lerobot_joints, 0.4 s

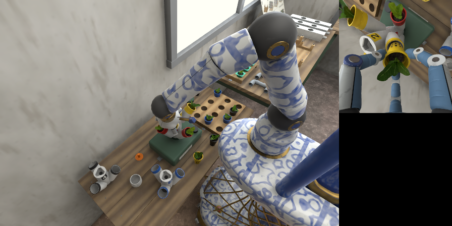R joints -53 24 -11 116 -28 50 -26, 409 187 318, 22 -38 -90, 5 92 -38, 40, tips 0 -27 146, 25 14 146, -24 15 146. Torso joints 575. Base. Camera 71 555 980, 44 -47 -77, -75 -66 -3
{"j1.pos": -53.3, "j2.pos": 24.4, "j3.pos": -11.0, "j4.pos": 115.8, "j5.pos": -28.1, "j6.pos": 49.8, "j7.pos": -26.5, "grip.pos": 28, "thumb_x.pos": 0.0, "thumb_y.pos": -26.7, "thumb_z.pos": 146.2, "index_x.pos": 24.8, "index_y.pos": 14.1, "index_z.pos": 146.4, "middle_x.pos": -24.1, "middle_y.pos": 14.9, "middle_z.pos": 146.0, "t1.pos": 574.7, "forward.pos": 0.0, "left.pos": 0.0, "turn_left.pos": 0.0}

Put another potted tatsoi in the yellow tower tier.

{"j1.pos": -52.3, "j2.pos": 27.7, "j3.pos": -11.9, "j4.pos": 117.6, "j5.pos": -30.0, "j6.pos": 44.5, "j7.pos": -25.0, "grip.pos": 17, "thumb_x.pos": 0.0, "thumb_y.pos": -19.4, "thumb_z.pos": 143.8, "index_x.pos": 14.1, "index_y.pos": 7.8, "index_z.pos": 142.7, "middle_x.pos": -14.6, "middle_y.pos": 10.6, "middle_z.pos": 143.0, "t1.pos": 574.7, "forward.pos": -0.1, "left.pos": -0.1, "turn_left.pos": 0.0}
